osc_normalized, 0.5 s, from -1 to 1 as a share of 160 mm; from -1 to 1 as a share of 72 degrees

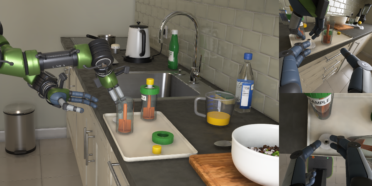R 495 -102 64, 42 5 -91, 13 -99 0, 22, tips 0 -20 146, 12 19 147, -12 19 147. L 377 -108 70, 80 -58 -17, -58 -81 0, 80, tips 0 49 145, 12 -48 147, -12 -48 147. Camera 225 -1434 501, 24 93 -27, 97 -24 4

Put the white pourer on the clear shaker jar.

[0.001, -0.001, -0.093, 0.000, 0.000, 0.000, 0.91, 0.000, 0.054, 0.000, 0.000, -0.064, 0.001, 0.000, -0.055, 0.001, 0.000, 0.000, 0.000, 0.000, 0.000, 0.000, -0.26, 0.000, 0.000, 0.000, 0.000, 0.000, 0.000, 0.000, 0.000, 0.000]
